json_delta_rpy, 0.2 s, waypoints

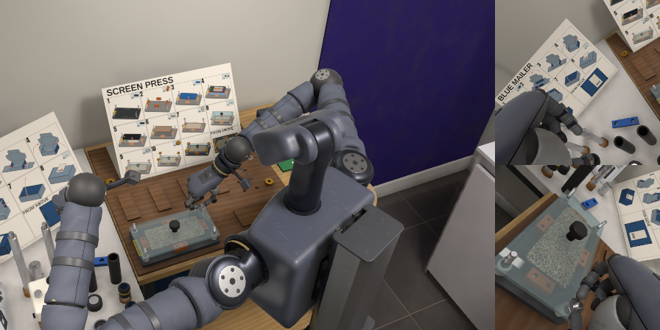R 426 -75 57, 10 -4 -99, 37 93 0, 8, tips 17 30 106, 18 62 109, 6 45 64, -10 42 57, -22 41 52. L 400 310 321, 0 0 -100, -97 25 0, 14, tips 15 -27 124, 15 -67 125, 6 -43 74, -10 -40 66, -21 -39 60. Base. Camera -383 739 1311, 46 -57 -68, -73 -67 7

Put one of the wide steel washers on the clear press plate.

{"right": {"position": {"x": 0.0, "y": 0.0, "z": -6.0}, "grip": 0.11, "thumb": {"thumb_x": 0.0, "thumb_y": -2.0, "thumb_z": 0.0}, "index": {"index_x": 0.0, "index_y": 3.0, "index_z": 0.0}, "middle": {"middle_x": 0.0, "middle_y": 0.1, "middle_z": 0.0}, "ring": {"ring_x": -0.1, "ring_y": -0.7, "ring_z": 0.6}, "little": {"little_x": 0.8, "little_y": -0.9, "little_z": 0.7}}, "left": {"position": {"x": 0.3, "y": -0.4, "z": -0.1}, "rotation": {"roll": 0.0, "pitch": 0.0, "yaw": -0.4}, "thumb": {"thumb_x": 0.2, "thumb_y": 0.1, "thumb_z": 0.0}, "index": {"index_x": -0.2, "index_y": 0.3, "index_z": -0.1}, "middle": {"middle_x": -0.2, "middle_y": 0.0, "middle_z": -0.5}, "little": {"little_x": 0.8, "little_y": -0.2, "little_z": -0.4}}}
